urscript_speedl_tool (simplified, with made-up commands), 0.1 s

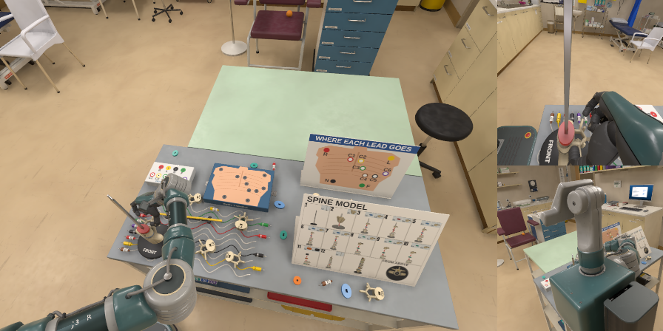R -399 807 347, -27 87 -42, -85 -1 53, 34, tips 15 13 111, 15 81 111, 6 44 74, -10 40 66, -21 39 59. Base. Camera 969, -4 82 58, 100 5 0

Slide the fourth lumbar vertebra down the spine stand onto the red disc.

speedl(in_tool([-0.066, 0.007, -0.083, 0.00, 0.00, 0.00]), a=5)
rq_move(163)
set_thumb([0.000, 0.000, 0.000])
set_index([0.000, 0.000, 0.000])
set_middle([0.000, 0.000, 0.000])
set_ring([0.000, 0.000, 0.000])
set_little([0.000, 0.000, 0.000])
set_base([0.000, 0.000, 0.00])
